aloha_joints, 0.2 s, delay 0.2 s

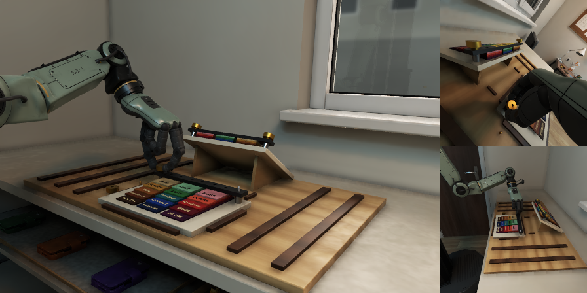R joints 3 14 94 -39 -105 80, 566 -149 72, 1 -1 -100, -8 -100 1, 22, tips 19 36 148, 30 76 150, 8 76 149, -13 51 68. Torso joints 700. Camera -167 -533 277, 93 31 -20, 32 -95 3
[0.047, 0.252, 1.636, -0.682, -1.832, 1.400, 0.19, 0.019, 0.036, 0.148, 0.030, 0.076, 0.150, 0.008, 0.076, 0.149, -0.013, 0.051, 0.068, 0.700]

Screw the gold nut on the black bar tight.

[0.131, 0.090, 1.849, -0.492, -1.497, 0.816, 0.21, 0.019, 0.034, 0.148, 0.030, 0.077, 0.150, 0.008, 0.078, 0.149, -0.013, 0.051, 0.068, 0.700]
